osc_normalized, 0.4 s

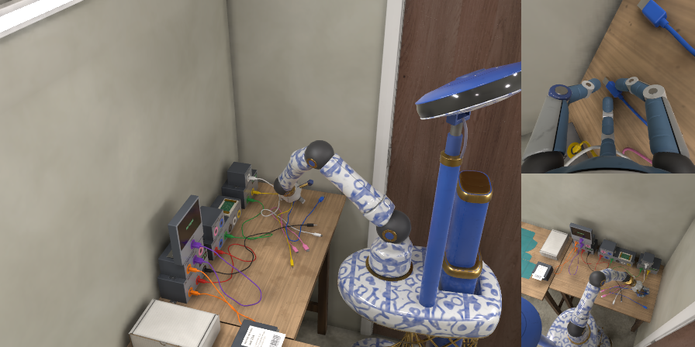R 455 -413 866, -6 -73 -68, 6 67 -74, 27, tips 0 -21 147, 18 10 146, -19 10 147. Base. Camera 140 1453 2189, 20 -82 -54, -98 -21 -4

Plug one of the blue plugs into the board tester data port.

[-0.001, -0.005, -0.043, 0.000, 0.000, 0.000, 0.62, 0.000, 0.000, 0.000, 0.000, 0.000, 0.000, 0.000, 0.007, 0.002, 0.000, 0.000, 0.000]
